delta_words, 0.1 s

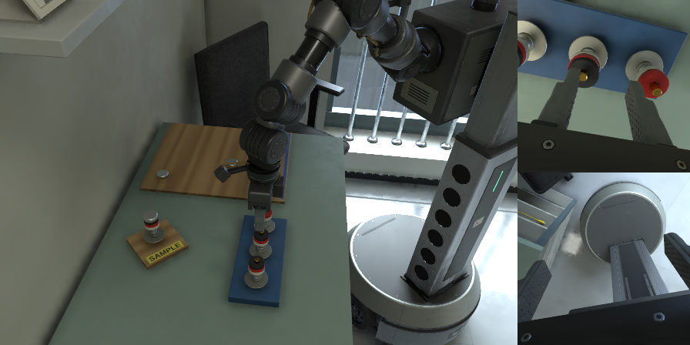R 420 541 1391, 0 100 0, 85 0 53, 110. L 23 716 710, 0 100 0, 12 0 99, 45. Base. Camera 1616, 2 64 77, 100 -2 0

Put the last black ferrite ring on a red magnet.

R right 0 L left 4 up 4 away 54 tipaway 0 B500500500
